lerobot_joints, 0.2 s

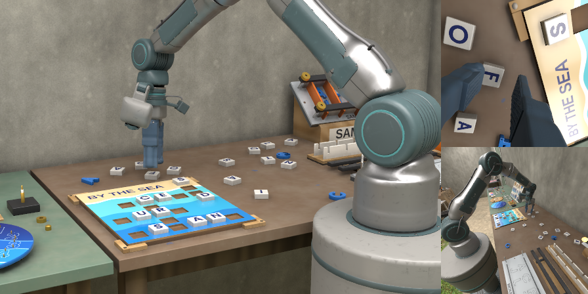R joints -6 44 84 10 59 -39, 631 106 46, -12 14 -98, -63 76 18, 37. Torso joints 96. Base. Camera -692 1090 528, 71 -65 -26, -67 -74 0
{"j1.pos": -6.5, "j2.pos": 43.6, "j3.pos": 83.6, "j4.pos": 10.1, "j5.pos": 59.0, "j6.pos": -38.9, "grip.pos": 42, "t1.pos": 95.5, "forward.pos": 0.0, "left.pos": 0.0, "turn_left.pos": 0.0}

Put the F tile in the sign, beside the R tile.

{"j1.pos": -5.9, "j2.pos": 44.8, "j3.pos": 81.6, "j4.pos": 9.7, "j5.pos": 59.5, "j6.pos": -37.2, "grip.pos": 42, "t1.pos": 95.5, "forward.pos": 0.0, "left.pos": -0.1, "turn_left.pos": 0.0}
